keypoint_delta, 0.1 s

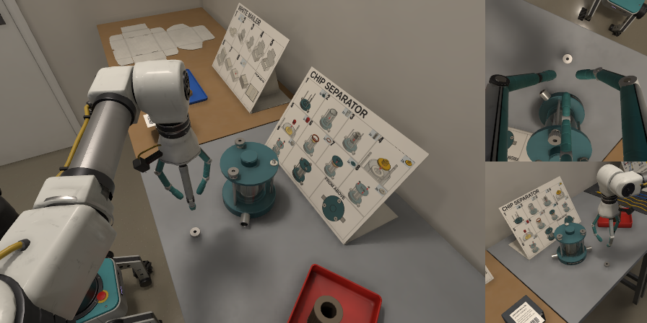R -127 545 414, 0 100 0, -28 0 96, 37, tips 0 -25 199, 21 12 199, -22 13 199. Base. Camera 705, -1 72 70, 100 1 0

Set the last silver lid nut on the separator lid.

R493570495518501517479500485t500500500i500500500m500500500 B500500500
